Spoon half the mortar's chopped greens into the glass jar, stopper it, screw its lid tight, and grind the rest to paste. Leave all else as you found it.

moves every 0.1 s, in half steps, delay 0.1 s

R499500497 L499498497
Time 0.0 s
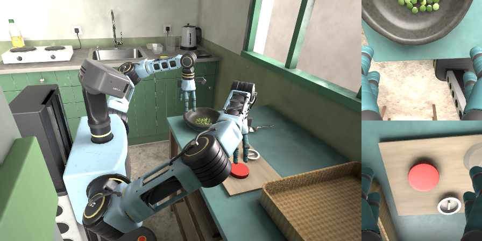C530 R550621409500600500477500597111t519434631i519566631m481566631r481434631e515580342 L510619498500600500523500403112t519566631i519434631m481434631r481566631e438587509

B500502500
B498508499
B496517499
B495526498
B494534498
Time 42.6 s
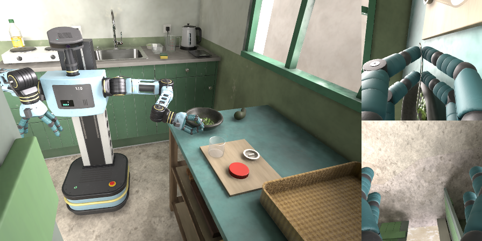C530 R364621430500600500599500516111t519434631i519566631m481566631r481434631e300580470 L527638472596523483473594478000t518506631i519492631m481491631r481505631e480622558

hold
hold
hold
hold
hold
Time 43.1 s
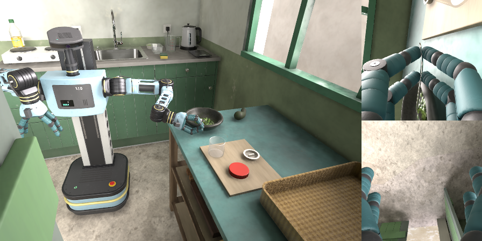C530 R364621430500600500599500516111t519434631i519566631m481566631r481434631e300580470 L527638472596523483473594478000t518506631i519492631m481491631r481505631e480622558

hold
hold
hold
hold
hold
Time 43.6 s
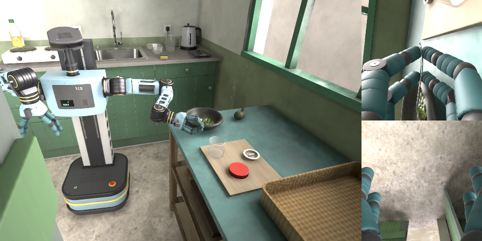C530 R364621430500600500599500516111t519434631i519566631m481566631r481434631e300580470 L527638472596523483473594478000t518506631i519492631m481491631r481505631e480622558

hold
hold
hold
hold
hold
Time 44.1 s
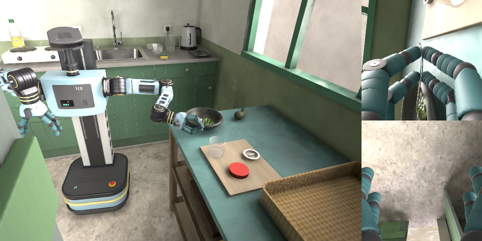C530 R364621430500600500599500516111t519434631i519566631m481566631r481434631e300580470 L527638472596523483473594478000t518506631i519492631m481491631r481505631e480622558

hold
hold
hold
hold
hold
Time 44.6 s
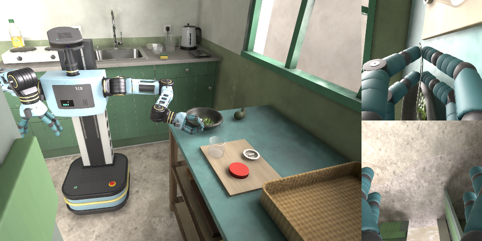C530 R364621430500600500599500516111t519434631i519566631m481566631r481434631e300580470 L527638472596523483473594478000t518506631i519492631m481491631r481505631e480622558

hold
hold
Lt500493497m500514493
hold
hold
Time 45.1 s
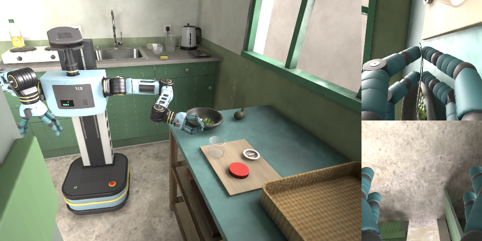C530 R364621430500600500599500516111t519434631i519566631m481566631r481434631e300580470 L527638472596523483473594478000t518506631i519492631m481491631r481505631e480622558

hold
hold
hold
hold
hold
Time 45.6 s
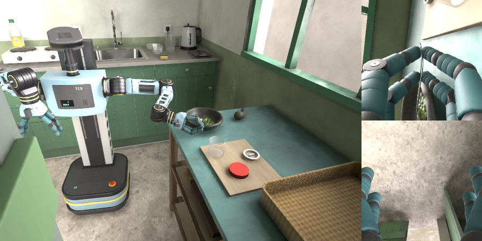C530 R364621430500600500599500516111t519434631i519566631m481566631r481434631e300580470 L527638472596523483473594478000t518506631i519492631m481491631r481505631e480622558

hold
hold
hold
hold
hold
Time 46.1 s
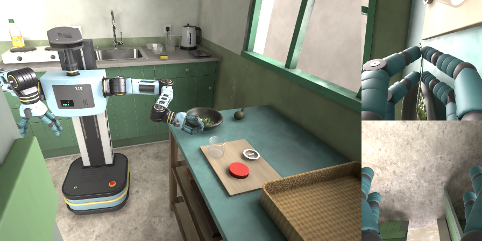C530 R364621430500600500599500516111t519434631i519566631m481566631r481434631e300580470 L527638472596523483473594478000t518506631i519492631m481491631r481505631e480622558

hold
hold
hold
hold
hold
hold
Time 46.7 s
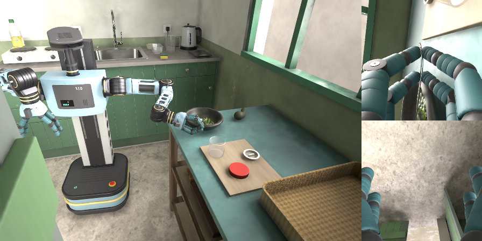C530 R364621430500600500599500516111t519434631i519566631m481566631r481434631e300580470 L527638472596523483473594478000t518506631i519492631m481491631r481505631e480622558

hold
hold
L497480501
L499460502497500501500t500488494i500519490m500520489r500482490
L502438501488498509500t500483491i500526484m500527483r500475484
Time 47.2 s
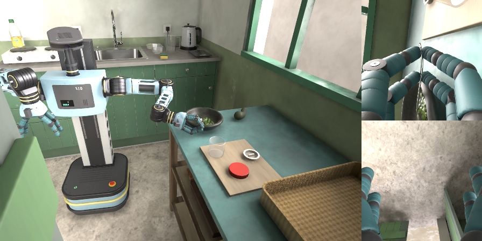C530 R364621430500600500599500516111t519434631i519566631m481566631r481434631e300580470 L527637472596523483473594478000t518506631i519492631m481492630r481506631e480622558

L505424503477496519500r500474483
L507410504466496528500
L509404505460494534500i500526484
L510400504457494535500
L510404504458494533500
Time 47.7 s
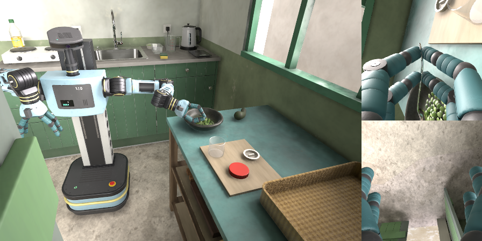C530 R364621430500600500599500516111t519434631i519566631m481566631r481434631e300580470 L529620472591536480459581459000t519506631i519493630m481492630r481505631e480620557

L505432503471496524500
hold
L499486502
L499496502498500499500
hold
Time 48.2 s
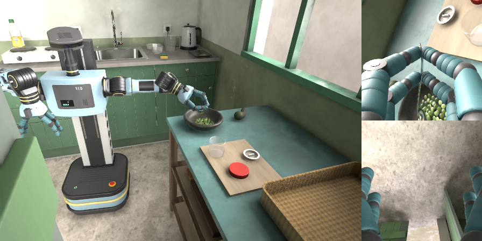C530 R364621430500600500599500516111t519434631i519566631m481566631r481434631e300580470 L530610472586545475450567446000t519506631i519493630m481492630r481505631e481618555

hold
L535516489509484512500
L570536477516470524500
L580558469521466527500e498434412
L564570469517470522500
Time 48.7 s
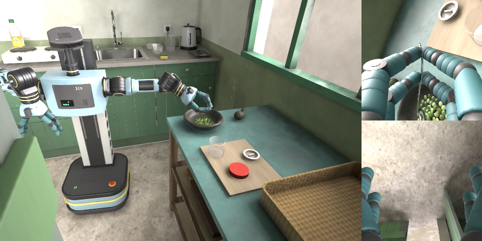C530 R364621430500600500599500516111t519434631i519566631m481566631r481434631e300580470 L539616469583555490450566444000t519506631i519493630m481492630r481505631e481612546

L537570478510480513500
L513568490
L504556505
L505540522501500498500
L513522541504500498500
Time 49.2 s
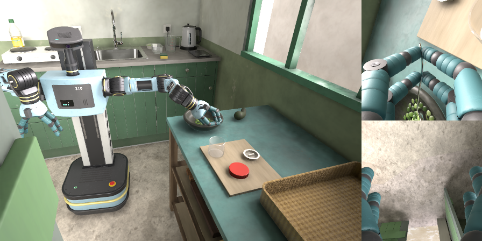C530 R364621430500600500599500516111t519434631i519566631m481566631r481434631e300580470 L544629467580560500451566443000t519506631i519493630m481492630r481505631e481610541

L518510555
L521504565504500498500
L522504567505500496500
L524502569505500496500
L522502567507500497500
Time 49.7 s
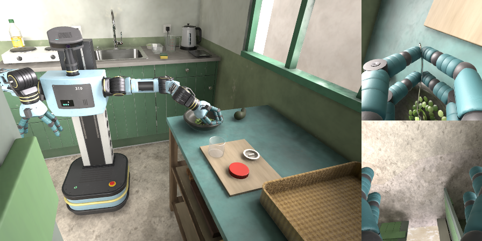C530 R364621430500600500599500516111t519434631i519566631m481566631r481434631e300580470 L549631480582558501452569445000t519506631i519493630m481492630r481505631e481616551

L517504560508500495500
L510506548510500492500
L508508533510500492500
L506506520509500494500
L504504512510498495500
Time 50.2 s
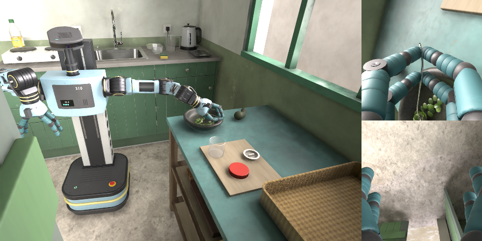C530 R364621430500600500599500516111t519434631i519566631m481566631r481434631e300580470 L552633490584555504455573449000t519506631i519493630m481492630r481505630e480621557

L500502507512498491500
L496500500518500485500
L491496492525500482500
L488492488531500479500
L488488488536500475500
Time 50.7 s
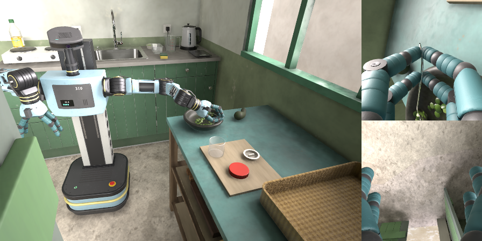C530 R364621430500600500599500516111t519434631i519566631m481566631r481434631e300580470 L552633490588546512462583460000t519506631i519493630m481492630r481505631e481619555

L488486485537500474500
L488484485537500474500
L488482485539500475500
L487482487540500473500
L489482491541500471500
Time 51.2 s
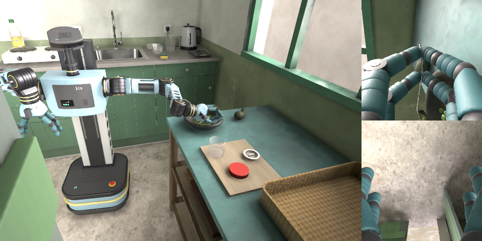C530 R364621430500600500599500516111t519434631i519566631m481566631r481434631e300580470 L550630487595524521479597485000t519506631i519493630m481492630r481505631e481617549

L493482493544500471500
L493482496544500471500
L495482497544500471500
L495480497544500471500
L495482497542500470500
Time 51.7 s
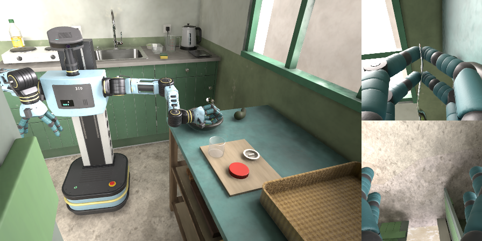C530 R364621430500600500599500516111t519434631i519566631m481566631r481434631e300580470 L549625485597493524502598520000t519506631i519493630m481492630r481505631e481617546

L494488499530500478500
hold
hold
L499496502
hold
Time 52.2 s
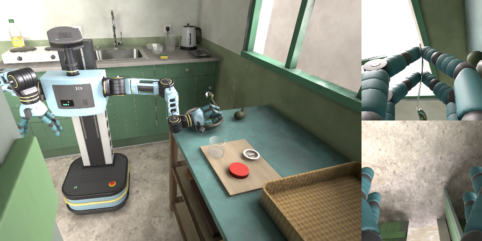C530 R364621430500600500599500516111t519434631i519566631m481566631r481434631e300580470 L549624485595480523511594533000t519506631i519493630m481492630r481505631e481617546

hold
hold
hold
L491490495482498510500
L490482487465498523500
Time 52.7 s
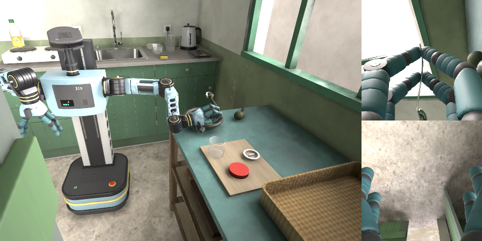C530 R364621430500600500599500516111t519434631i519566631m481566631r481434631e300580470 L549624484596482523510595531000t519506631i519493630m481492630r481505631e481617545

L484476481451496531500
L485474479446496535500
L483474478443496535500
L485474479443496535500
L485474479444496534500
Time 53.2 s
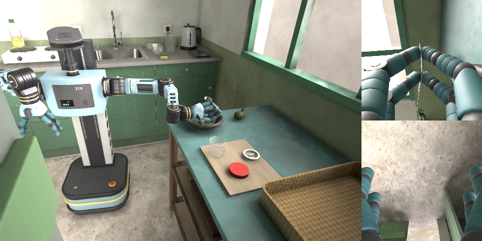C530 R364621430500600500599500516111t519434631i519566631m481566631r481434631e300580470 L546620480596513527488599496000t519506631i519493630m481492630r481505631e481613541

L485476482444496534500i500527483m500526484r500474483
L485478482444496534500
L487482483443496535500
L488486485443496535500
L490496487447496533500
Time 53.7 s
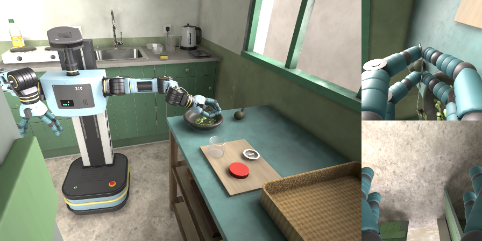C530 R364621430500600500599500516111t519434631i519566631m481566631r481434631e300580470 L544617476587546517465583456000t519506631i519493630m481492630r481505631e480610539

L485524479462498524500
L482556475480498513500
L485568479492500505500
L493562493
L505542515500500500500
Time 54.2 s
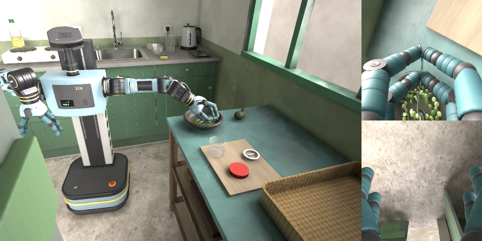C530 R364621430500600500599500516111t519434631i519566631m481566631r481434631e300580470 L541627471580560507456566439000t519506631i519493630m481492630r481505631e481612540

L517524534503500499500
L528512550504500498500
L535506557504500498500
L538502564507500497500
L538502564507500497500
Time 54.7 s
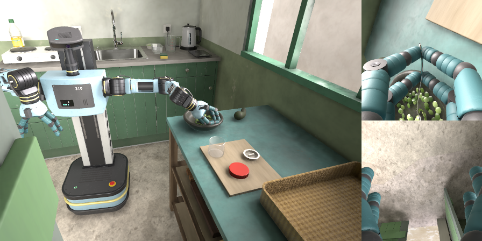C530 R364621430500600500599500516111t519434631i519566631m481566631r481434631e300580470 L546631479581559508457568441000t519506631i519493630m481492630r481505631e481615548

L538502561508500495500
L534504556508500495500
L523506542510500495500
L515506528511500493500
L507506519510500495500
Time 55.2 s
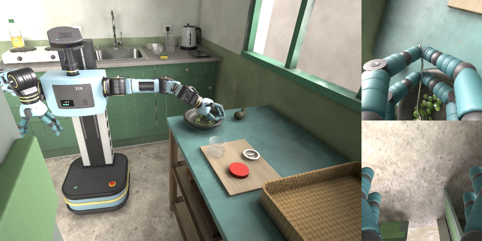C530 R364621430500600500599500516111t519434631i519566631m481566631r481434631e300580470 L554632491583555512459573446000t519506631i519493630m481492630r481505631e481617554

L506504513509500494500
hold
L500500507504500498500
hold
hold
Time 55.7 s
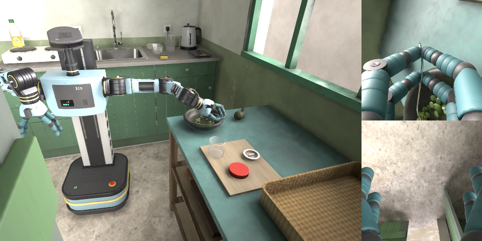C530 R364621430500600500599500516111t519434631i519566631m481566631r481434631e300580470 L555633492584552515461577449000t519506631i519493630m481492630r481505631e481617555

hold
hold
hold
L497498501
hold
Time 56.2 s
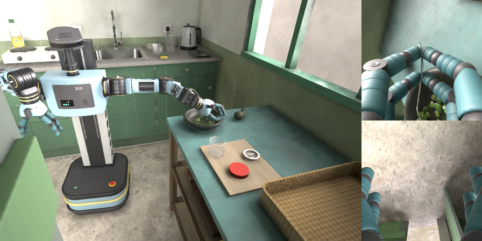C530 R364621430500600500599500516111t519434631i519566631m481566631r481434631e300580470 L555633493584552515461577449000t519506631i519493630m481492630r481505631e481617555

hold
hold
hold
hold
hold
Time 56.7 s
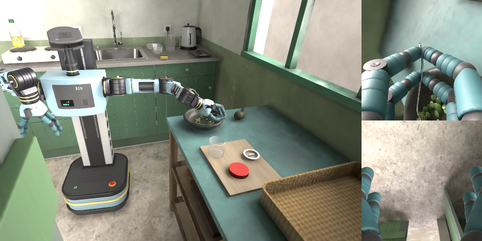C530 R364621430500600500599500516111t519434631i519566631m481566631r481434631e300580470 L555633492584552515461577449000t519506631i519493630m481492630r481505631e481617555

hold
hold
hold
hold
hold
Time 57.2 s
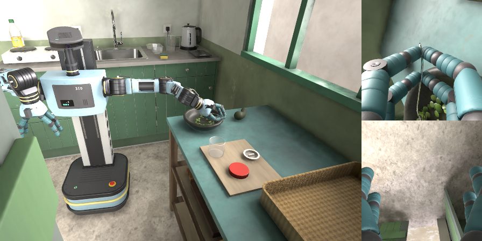C530 R364621430500600500599500516111t519434631i519566631m481566631r481434631e300580470 L555633492584552515461577449000t519506631i519493630m481492630r481505631e481617555

hold
hold
hold
hold
hold
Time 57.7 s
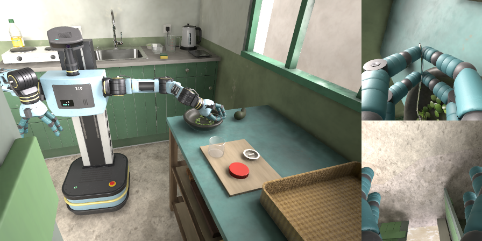C530 R364621430500600500599500516111t519434631i519566631m481566631r481434631e300580470 L555633492584552515461577449000t519506631i519493630m481492630r481505631e481617555

hold
hold
hold
hold
hold
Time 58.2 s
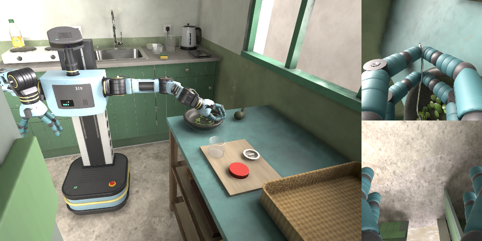C530 R364621430500600500599500516111t519434631i519566631m481566631r481434631e300580470 L555633492584552515461577449000t519506631i519493630m481492630r481505631e481617555

hold
hold
hold
hold
hold
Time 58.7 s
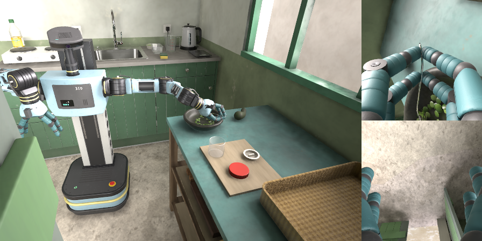C530 R364621430500600500599500516111t519434631i519566631m481566631r481434631e300580470 L555633492584552515461577449000t519506631i519493630m481492630r481505631e481617555

hold
hold
hold
hold
hold
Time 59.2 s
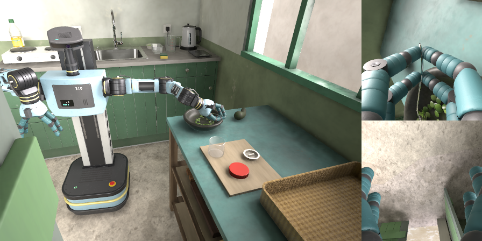C530 R364621430500600500599500516111t519434631i519566631m481566631r481434631e300580470 L555633492584552515461577449000t519506631i519493630m481492630r481505631e481617555

hold
hold
L497500498508500495500
L494502494515500491500
L493502493522502488500
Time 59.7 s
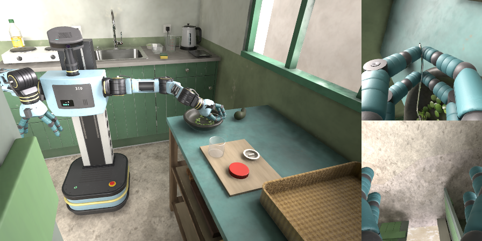C530 R364621430500600500599500516111t519434631i519566631m481566631r481434631e300580470 L555633492585551516462578451000t519506631i519493630m481492630r481505631e481617554

L493502493523502486500
L495502497
L497500498509500494500
Lt500484492i501527482m501525485r501474483
hold
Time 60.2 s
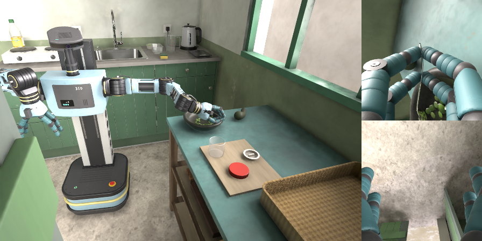C530 R364621430500600500599500516111t519434631i519566631m481566631r481434631e300580470 L554634491588542521468586461000t519506631i519493630m481492630r481505631e481617552

hold
hold
hold
hold
hold
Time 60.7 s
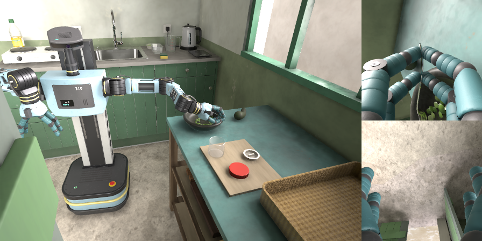C530 R364621430500600500599500516111t519434631i519566631m481566631r481434631e300580470 L554634491588542521468586461000t519506631i519493630m481492630r481505631e481617552

hold
hold
L493498496507500497500
L488496488512498496500
L485484479
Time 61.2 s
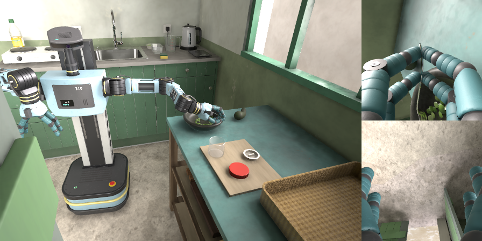C530 R364621430500600500599500516111t519434631i519566631m481566631r481434631e300580470 L554634490589541522469587462000t519506631i519493630m481492630r481505631e481617551

L482470472503500499500
L474456465492502505500
L467448458484506511500
L456438449473510517500
L447432444466516521500
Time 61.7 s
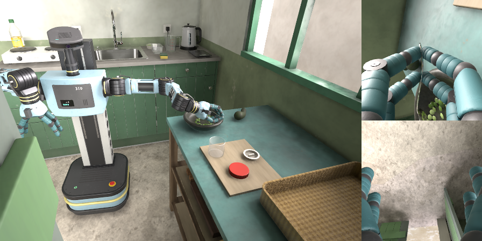C530 R364621430500600500599500516111t519434631i519566631m481566631r481434631e300580470 L548626482587546518464584459000t519506631i519493630m481492630r481505631e481614545

L442428438461518525500
L444430442461518525500
L460450459472512518500
L478472479
hold
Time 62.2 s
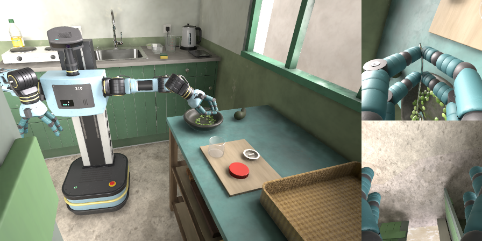C530 R364621430500600500599500516111t519434631i519566631m481566631r481434631e300580470 L538614471580560497448566446000t519506631i519493630m481492630r481505631e481611542

hold
hold
L511502521499480497500
L524508538499458497500
L533514549501442498500
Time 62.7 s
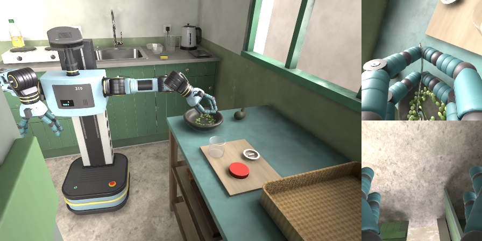C530 R364621430500600500599500516111t519434631i519566631m481566631r481434631e300580470 L540615473580560504454566441000t519506631i519493630m481492630r481505631e481611540

L533518549501438498500
L528532538502446497500
L523546528502456497500e493496463
L513560513501472498500e495500478
L505562503e498506492
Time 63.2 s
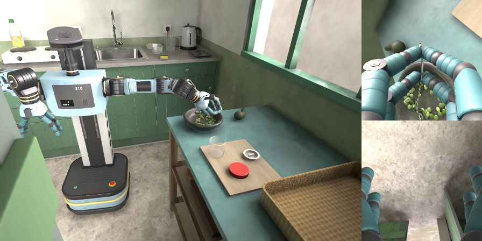C530 R364621430500600500599500516111t519434631i519566631m481566631r481434631e300580470 L546621481574559532477567429000t519506631i519493630m481492630r481505631e479610532

L505552510e503512507
L511536523503500499500
L523520540
L530510551504500500500
L534504559504500500500
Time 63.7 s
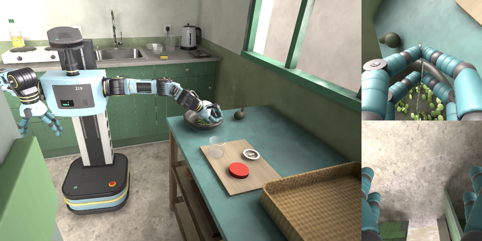C530 R364621430500600500599500516111t519434631i519566631m481566631r481434631e300580470 L549631485573558535480568429000t519506631i519493630m481492630r481505631e480612537

L536502560506500499500
L535502557507500500500
L533504553508500498500
L526504542511500497500
L516506531514500497500
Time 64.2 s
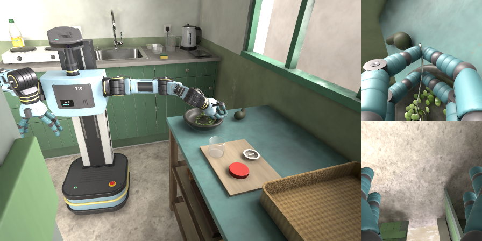C530 R364621430500600500599500516111t519434631i519566631m481566631r481434631e300580470 L557632497573556538480571432000t519506631i519493630m481492630r481505631e481614543

L507508519518500497500
L501508510524500496500
L498506496535500493500
L495504485545500492500
L493496477552500492500
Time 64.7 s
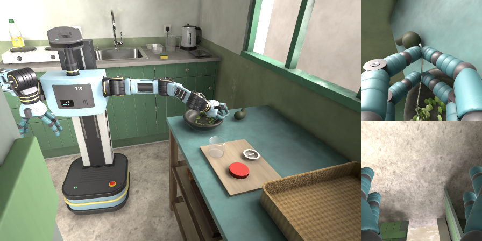C530 R364621430500600500599500516111t519434631i519566631m481566631r481434631e300580470 L559634499575546547483583446000t519506631i519493630m481492630r481505631e481614539

L492486474555500491500
L493476477555500491500
L493470481555500491500t499484492i501527482m501525485r501473482
L494470487555500491500
L495474492555500491500
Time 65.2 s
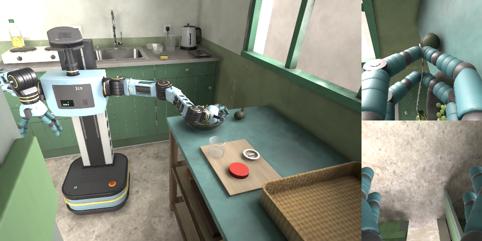C530 R364621430500600500599500516111t519434631i519566631m481566631r481434631e300580470 L558630495577520561488598483000t518506631i519493630m481492630r481505630e479615528

L497480493555500491500
Re503502499 L496482495555500491500e493504477
L495482497553500490500
L495482497550500491500
L497486498536500494500
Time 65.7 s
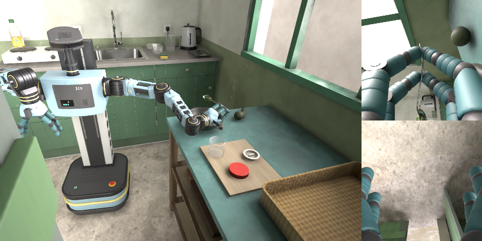C530 R364621430500600500599500516111t519434631i519566631m481566631r481434631e300580470 L558625493577489563495597523000t518506631i519493630m481492630r481505630e477616524

L497492501
hold
hold
hold
hold
